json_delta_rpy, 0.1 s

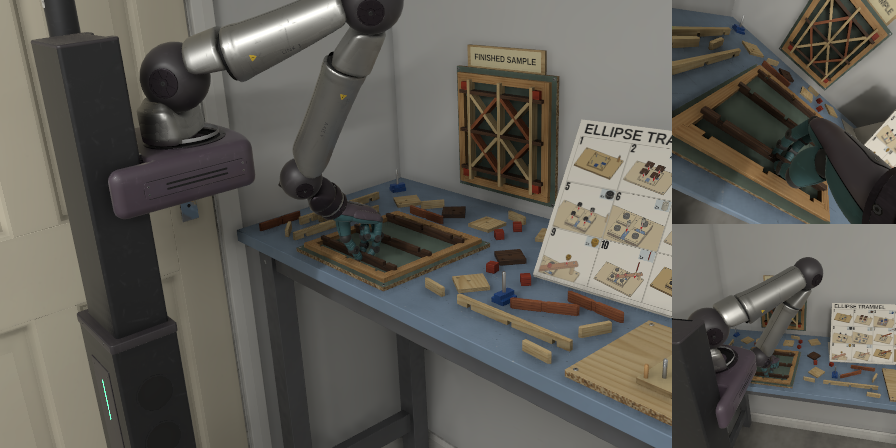R 373 -59 905, 11 0 -99, 99 2 11, 3, tips 15 38 124, 26 56 126, 3 56 125, -10 43 56, -22 41 51. Base. Camera -475 -1225 1508, 53 78 -35, 81 -59 -8

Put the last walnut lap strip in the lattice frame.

{"arm": {"grip": 0.09, "thumb": {"thumb_x": -0.1, "thumb_y": -2.6, "thumb_z": 0.1}, "index": {"index_x": 0.0, "index_y": 2.6, "index_z": 0.0}, "middle": {"middle_x": -0.3, "middle_y": 2.5, "middle_z": 0.2}}}
